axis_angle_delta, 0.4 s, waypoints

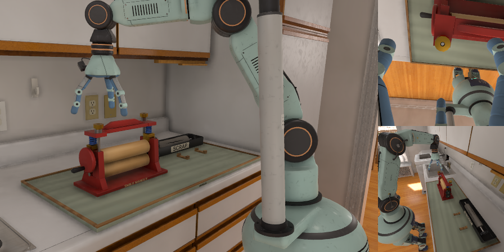R 405 325 275, 0 0 -100, -39 -92 0, 142, tips 0 -79 147, 70 40 147, -69 40 147. Base. Camera -379 868 426, 63 -75 -21, -76 -65 4

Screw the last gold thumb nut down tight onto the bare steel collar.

position: -7.8 -0.1 2.0; rotation: 0.01 0.02 1.00 14.9; thumb: 0.0 -0.2 0.0; index: 0.2 0.1 0.0; middle: -0.2 0.1 0.0
